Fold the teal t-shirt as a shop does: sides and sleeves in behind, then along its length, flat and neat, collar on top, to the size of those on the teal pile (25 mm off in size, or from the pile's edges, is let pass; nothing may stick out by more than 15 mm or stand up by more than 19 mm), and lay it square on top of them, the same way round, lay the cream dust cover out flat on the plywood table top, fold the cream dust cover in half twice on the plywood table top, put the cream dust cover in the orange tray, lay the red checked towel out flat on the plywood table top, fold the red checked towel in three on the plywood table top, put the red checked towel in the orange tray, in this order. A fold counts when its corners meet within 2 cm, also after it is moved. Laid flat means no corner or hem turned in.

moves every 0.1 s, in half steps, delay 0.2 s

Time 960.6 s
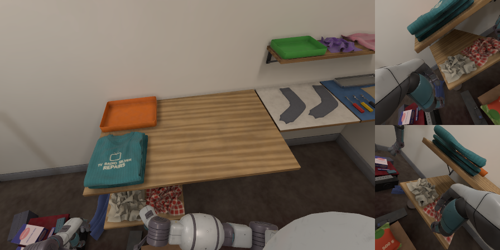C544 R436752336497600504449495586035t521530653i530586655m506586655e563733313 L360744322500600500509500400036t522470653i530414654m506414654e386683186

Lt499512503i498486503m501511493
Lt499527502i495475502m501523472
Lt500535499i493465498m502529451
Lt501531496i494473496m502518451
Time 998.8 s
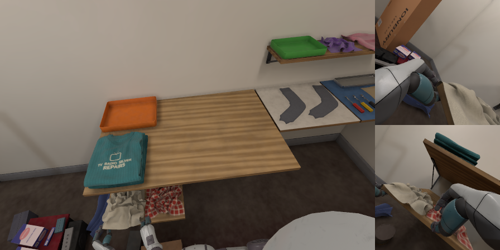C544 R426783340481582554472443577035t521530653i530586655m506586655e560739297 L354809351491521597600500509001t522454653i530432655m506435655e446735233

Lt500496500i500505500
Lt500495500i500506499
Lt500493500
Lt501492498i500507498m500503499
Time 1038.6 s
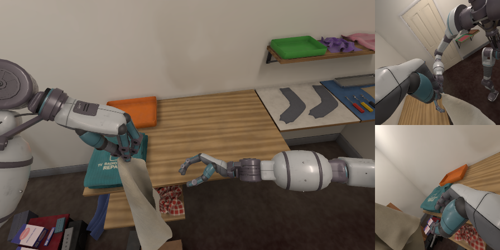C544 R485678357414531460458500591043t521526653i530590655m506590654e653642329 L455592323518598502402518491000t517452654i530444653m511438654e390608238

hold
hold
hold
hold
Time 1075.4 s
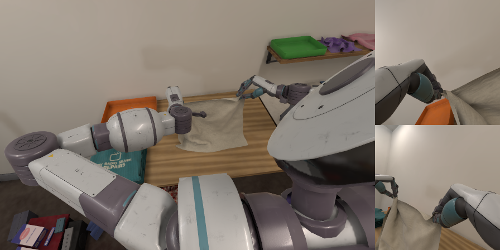C544 R554649452429568521465441573000t522550654i530563655m511561655e696614358 L471648443481575564522567429000t517452654i530443653m511438655e388604331

R497536540486510503500 L495536540502512499500e501506502
R497536540484508504500 L495536540502512499500e501510502
R497536540484510504500 L495536540502510499500e503514505
R495536540487510505500 L495536540503510501500e505512509
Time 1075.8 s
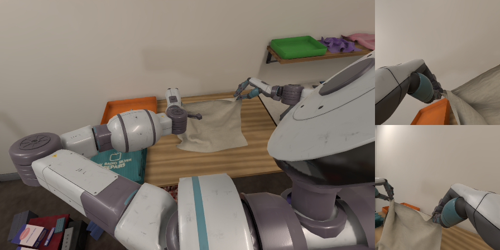C544 R554656461428568518471449581000t522550654i530563655m511561655e691616363 L470655452486574566517567428000t517452654i530443653m511438655e389606332

R496538539489508504500 L495536540503510501500
R499538539488508502500 L494538538502510499500
R497534540488508502500 L496536537500508500500
R496536539488508502500 L496536537500508500500
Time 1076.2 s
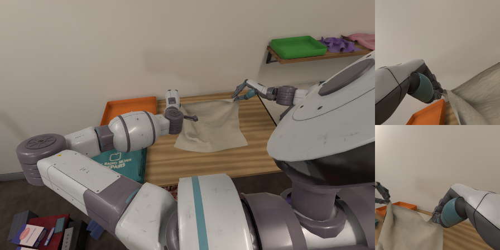C544 R553664469427567515477456587000t522550654i530563655m511561655e687618368 L469663460490573567512568428000t517452654i530443653m511438655e390609334

R496536539489508504500 L496536539502508499500e508512514
R497536540489508504500 L494538538502508499500e512512516
R496538539488508502500 L494538538502508499500e512512516
R497536540489508501500 L494534538502508499500
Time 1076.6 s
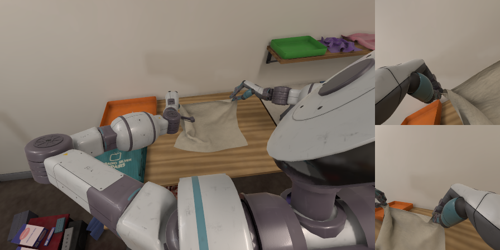C544 R552671476426566513483463591000t522550654i530563655m511561655e681620373 L468670468493573568508568427000t517452654i530443653m511438655e392612338

R496536539488508502500 L494536538500510500500
R496538539488508502500 L496536537501510502500
R497534540488508502500 L496536539503508501500
R497536540488508502500 L494536538502508499500e515518519
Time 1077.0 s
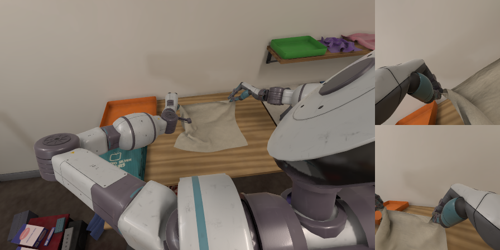C544 R551678484425566511488470595000t522550654i530563655m511561655e675621378 L467677476497573568503569427000t517452654i530443653m511438655e395615341

R497536540488508502500 L495536540502508499500e516516521
R496538539488508502500 L495534540502508499500e516516521
R497536540490510503500 L496538537500508500500
R497534540490510503500 L496536537500508500500
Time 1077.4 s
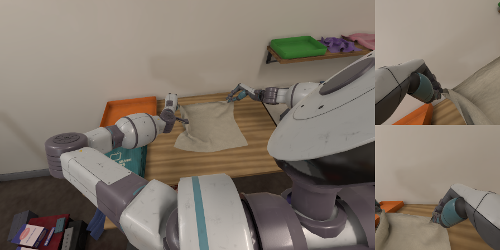C544 R550686492424565509493479597000t522550654i530563655m511561655e668620383 L466685484501572569500569428000t517452654i530443653m511438655e398619345

R497538540488508502500 L496534537500508500500
R497534540488506502500 L495536540503508501500
R495536540488508502500 L495536540503508501500e523528521
R496540539488508502500 L494538538502508499500e523528521
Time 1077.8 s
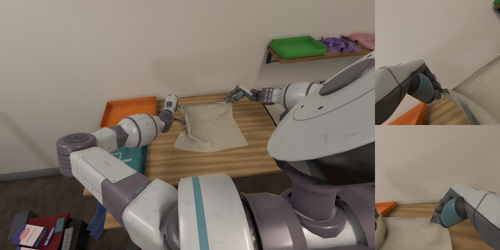C544 R549693500423563508499486599000t522550654i530563655m511561655e659619389 L466692492505572569495570428000t517452654i530443653m511438655e402624349

R497538540489508501500 L495532540502508499500
R500536541489508501500 L495536540500508500500
R497534540488508502500 L496534541501508502500
R497532543489508501500 L494530542503506501500e532534521
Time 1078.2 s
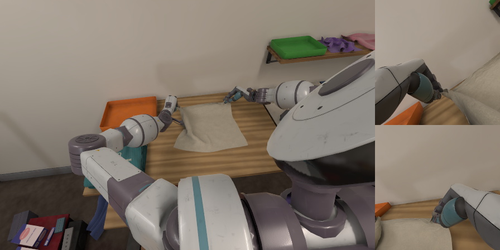C544 R549701508422562506504494600000t522550654i530563655m511561655e648618395 L465700500509572569491570429000t517452654i530443653m511438655e407630353

R496530546493506499500 L494530542502504499500e533532523
R496526546496504500500 L492526543e536530523
R497524543 L496524541500502500500e536528523
R498518538 L496516539
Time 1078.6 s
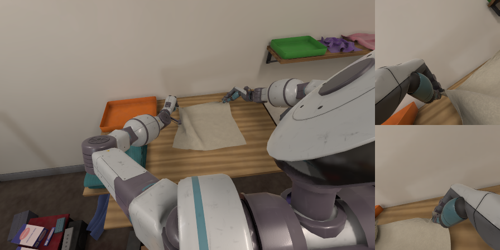C544 R548707517421561505507500600000t522550654i530563655m511561655e632617400 L464706508511571569489570430000t517452654i530443653m511438655e414637358

R498514529e457524506 L497514527
R497508520e474522503 L499508519
R500504512e487512501 L499502510
Re496504500
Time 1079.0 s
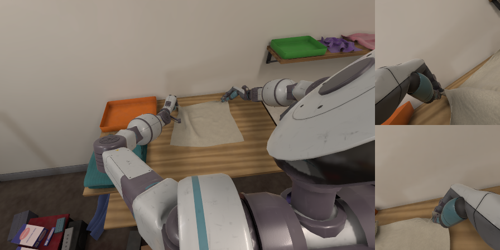C544 R547710524421561505507500600000t522550654i530563655m511561655e623621402 L463709515512571569489570430000t517452654i530443653m511438655e419641361

R500500500
hold
hold
L500500500
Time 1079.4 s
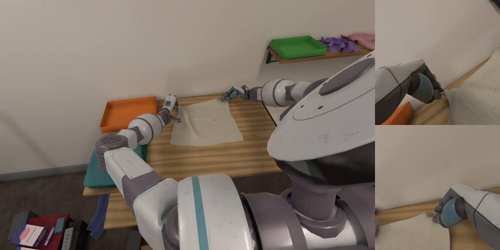C544 R547710524421561506508500600000t522550654i530563655m511561655e622622402 L463709515512571570489571430000t517452654i530443653m511438655e420641362

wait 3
R500502500 L497500502
R501502502 L490500503
R502504503 L488500502
R502504503 L488500502
Re502510499 L488500502
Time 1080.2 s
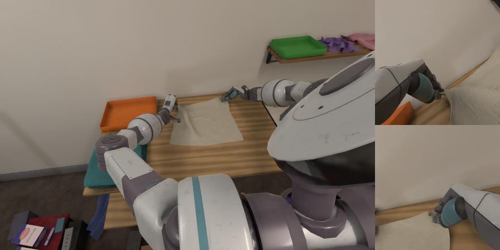C544 R547710525421561506508500600000t522550654i530563655m511561655e622622402 L462709516511571570489571430000t517452654i530443653m511438655e420641362

R504504503 L490500503
L494500501
hold
hold
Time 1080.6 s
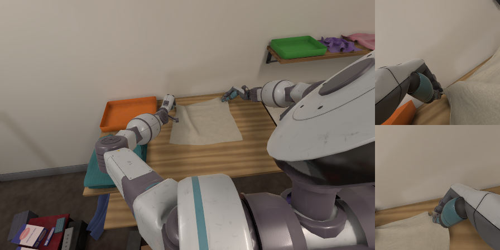C544 R548711525421561506508500600000t522550654i530563655m511561655e621624402 L460709516512571570489571430000t517452654i530443653m511438655e420642361

hold
hold
hold
hold
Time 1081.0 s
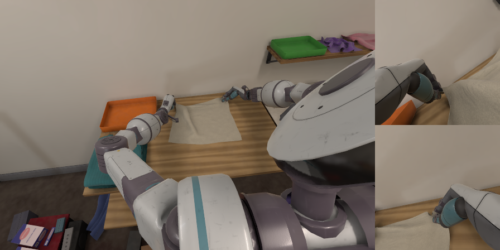C544 R548711525421561506508500600000t522550654i530563655m511561655e621624402 L460709516512571570489571430000t517452654i530443653m511438655e420642361

L497496502i498521489
L494492501t508469486i499512493m496509494
L489488501498500501500t505492495i500493500m496494499
L486486499494500501500t504514500i501476502m497483500
L481480499491500500500t505520501i501476502m498484500
L480478497489500501500t504522501i500475500m498481500
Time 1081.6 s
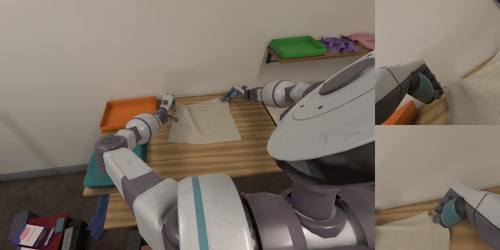C544 R548711525421561506508500600000t522550654i530563655m511561655e621624402 L458707516511571569488570430000t517451652i529439653m507434654e418640361

L481478499488500502500t501510500i500489500m499490500
L483480498488500502500t500502500i500497500m500495500
L488480500489500501500t500498500
L490482499489500501500
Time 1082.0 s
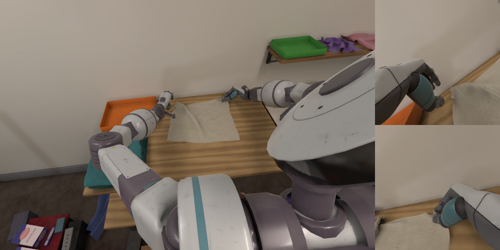C544 R548711525421561506508500600000t522550654i530563655m511561655e621624402 L454703516510577563488564424037t522471653i530413654m506414654e416632362

L492482498488500502500t500499500
L490482494488500502500
L492482493488500502500
L492484491488500502500
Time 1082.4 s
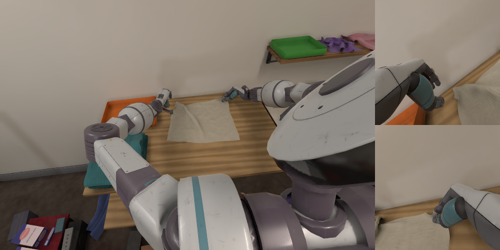C544 R548711525421561506508500600000t522550654i530563655m511561655e621624402 L452700515509581557487558420035t522469653i530415654m506414654e415622364

L495484491488500502500
L495486491488500502500
L497486490488500502500
L497486490488500502500
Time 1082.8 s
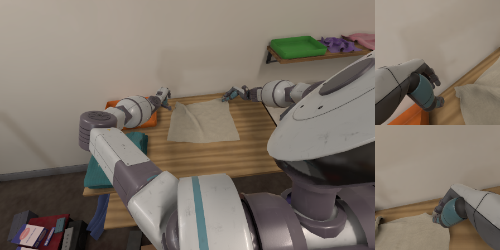C544 R548711525421561506508500600000t522550654i530563655m511561655e621624402 L451697513508586551486552415035t522469653i530415654m506414654e415610366

L499486489490500503500
L497488490492500502500
L498492492492500502500
L500496496494500501500
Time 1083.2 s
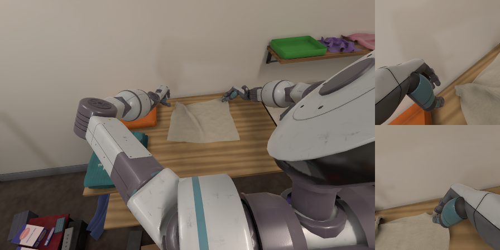C544 R548711525421561506508500600000t522550654i530563655m511561655e621624402 L450694511507589545486545412035t522469653i530415654m506414654e417600368

hold
hold
hold
hold
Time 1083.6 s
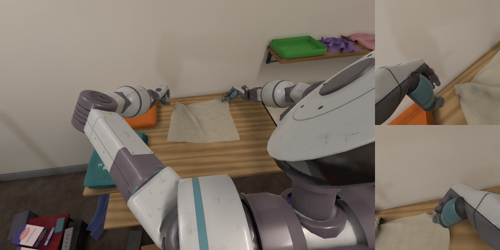C544 R548711525421561506508500600000t522550654i530563655m511561655e621624402 L450693510506591542485543411035t522469653i530415654m506414654e418597369

L504502495496498500500t500499500i500501500m500501500
L509506491491498500500i499500500m500500501
R500500500 L515510487488498502500t500490498i500505499m500503499
L515516482485498502500t500499500i500501500m500501500
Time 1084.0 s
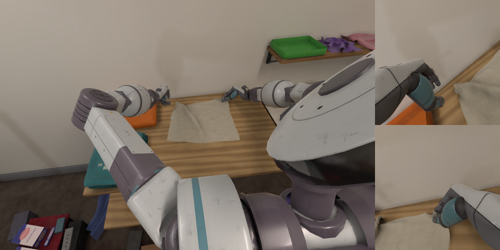C544 R548711525421561506508500600000t522550654i530563655m511561655e621624402 L451694509506592540486540409034t522469653i530415654m506415655e420594370

L514514483485496502500t500498500i500501500m500502500
L511512487486496503500t501488497i500508498m500505499e530468517
L512512489488496502500t500501500i500500501m500501500e524480514
L510514490488498502500t500498500i500501500m500502500e517490509
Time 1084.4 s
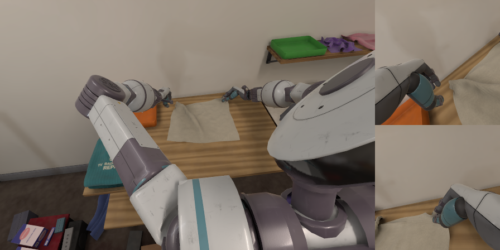C544 R548711525421561506508500600000t522550654i530563655m511561655e621624402 L454697505504595531488531406025t522463652i530419654m506418654e426587374

L509510492489498501500t499508502i500496501m500498501e513492507
L511512491489498501500e512498509
L509514492489498501500m500499500e512500509
L510512494488498502500e513498507
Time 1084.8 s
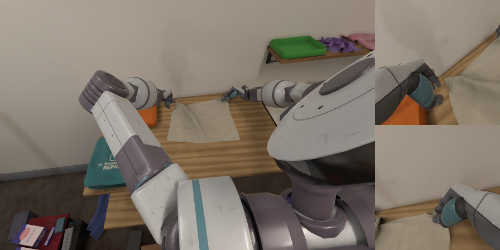C544 R547711525421561506508500600000t522550654i530563655m511561655e621624402 L455700503503597523489523403027t521465653i530418654m506418655e429586376

L510516494487496501500e515504510
L510520494485496502500e519506513
L509526492483496503500e522508515
L513528495485498502500e512520509
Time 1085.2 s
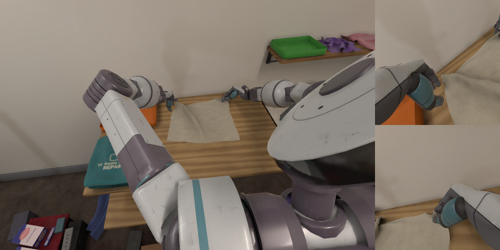C544 R548711525421561506508500600000t522550654i530563655m511561655e621624402 L457703501501599514491514401028t521466653i530418654m506418654e431586378

L512534493485498502500e497542504
L510536494487498501500e490552499
L507532496488498502500e493552499
L503524498491500500500e493546499
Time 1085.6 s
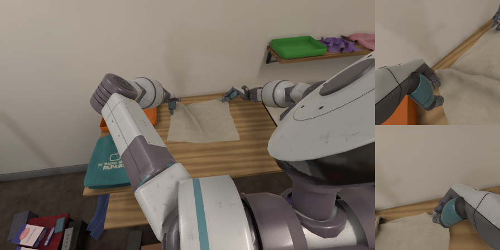C544 R548711525421561506508500600000t522550654i530563655m511561655e622624402 L460710499500600503492503400028t521466653i530418654m506418654e432593379

L504518500494500501500e496532497
hold
L503502501
hold
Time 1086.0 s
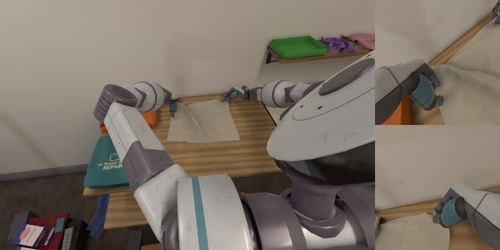C544 R548711525421561506508500600000t522550654i530563655m511561655e621624402 L461714499500600498493498400028t521466653i530418654m506418654e431600379

hold
hold
L500502500
hold
L500504500
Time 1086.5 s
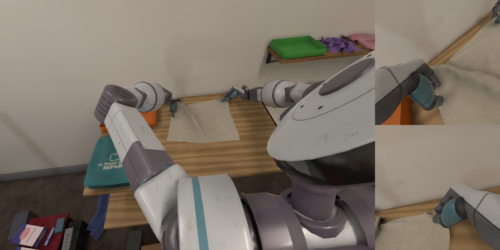C544 R548711525421561506508500600000t522550654i530563655m511561655e621624402 L461714499499600498493498400028t521466653i530418654m506418654e431600379

hold
L500504500
L500504500
hold
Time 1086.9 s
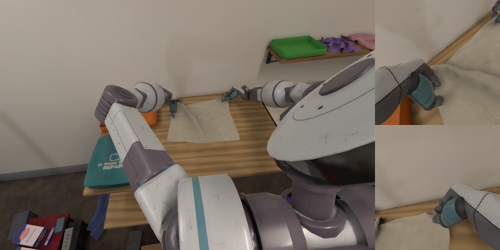C544 R548711525421561506508500600000t522550654i530563655m511561655e621624402 L461714499499600498493498400028t521466653i530418654m506418654e432601379

L500504500
L500504500
hold
L500504500
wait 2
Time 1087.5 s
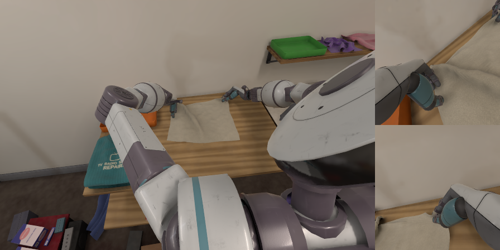C544 R548711525421561506508500600000t522550654i530563655m511561655e621624402 L461715499499600498493498400028t521466653i530418654m506418654e432601379

L497504499i500499501
L492504498
L489504497
L486504496
L485504497
L484504495
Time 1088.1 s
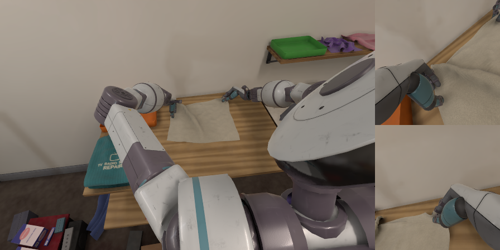C544 R548711525421561506508500600000t522550654i530563655m511561655e621624402 L459715498500600499493499400028t521466653i530418655m506418654e431601379

L485504497
L486504496
L486504496
L486504496
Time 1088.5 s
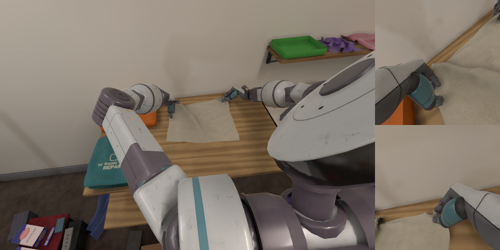C544 R548711525421561506508500600000t522550654i530563655m511561655e621624402 L457715498500600499493499400028t521466653i530418655m506418654e429602377

L485504497
L485504497
L485504497
L486504496
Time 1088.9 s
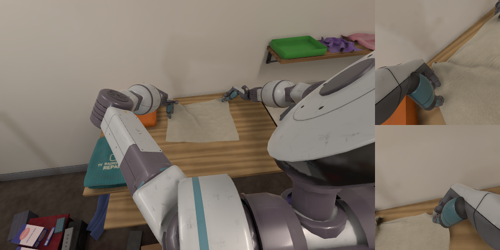C544 R548711525421561506508500600000t522550654i530563655m511561655e621624402 L454715497500600499493499400028t521466653i530418655m506418654e427602376

L486504496
L492504498i500500499
hold
hold
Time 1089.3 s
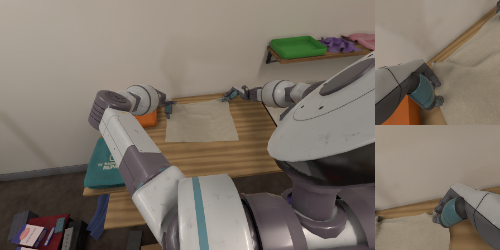C544 R548711525421561506508500600000t522550654i530563655m511561655e621624402 L452715497500600499493499400028t521466653i530418655m506418654e426603375

hold
L497502499
L494502501
L488502502i500500501
L486502503
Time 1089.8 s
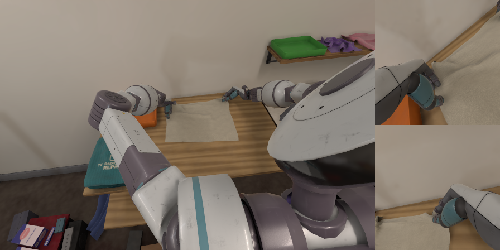C544 R548711525421561506508500600000t522550654i530563655m511561655e621624402 L452715497499600498493498400028t521466653i530418654m506418654e426603375

L488504502
L490504503
L488504502
L488504502i500498500
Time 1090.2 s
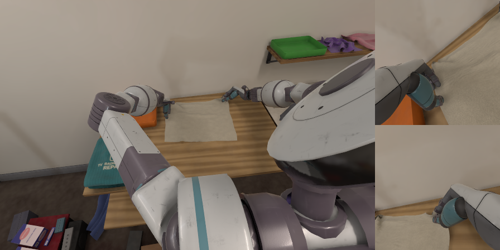C544 R548711525421561506508500600000t522550654i530563655m511561655e621624402 L449715497500600498493498400028t521466653i530419655m506418654e425604375

L489504501
L494504501
Li500498501
hold
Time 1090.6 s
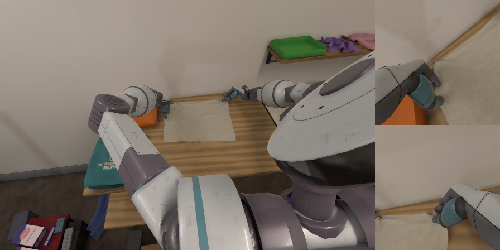C544 R548711525421561506508500600000t522550654i530563655m511561655e621624402 L448715498500600498493498400028t521466653i530418654m506418654e425605374

hold
L500496500t500497500i500502500m500503500
L501488502t500495500i500505500m500505500e492502493
L502476503i500506500e488504491
L502472503t500496500i500506500m500505500
L508470509504498500500t500499500i500501500m500501500
